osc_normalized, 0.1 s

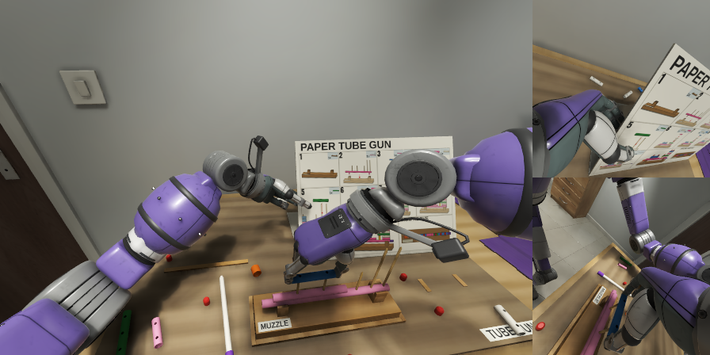R 427 -39 131, 14 6 -99, -27 96 2, 49, tips 15 2 124, 15 89 126, 6 44 68, -10 42 60. L 619 -25 140, -6 -90 -44, -85 -19 50, 40, tips 15 -19 124, 23 -74 126, 6 -74 125, -10 -40 66. Base. Head 7 30. Camera 193 12 456, 86 11 -50, 13 -99 0

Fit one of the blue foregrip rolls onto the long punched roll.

[0.000, 0.000, -0.014, 0.000, 0.000, 0.000, 0.29, 0.000, 0.000, 0.000, 0.000, 0.000, 0.000, 0.000, 0.000, 0.000, 0.000, 0.000, 0.000, 0.000, 0.000, 0.000, 0.000, 0.000, 0.000, 0.16, 0.000, 0.000, 0.000, 0.000, 0.000, 0.000, 0.000, 0.000, 0.000, 0.000, 0.000, 0.000, 0.000, 0.000, 0.000, 0.000, 0.000]
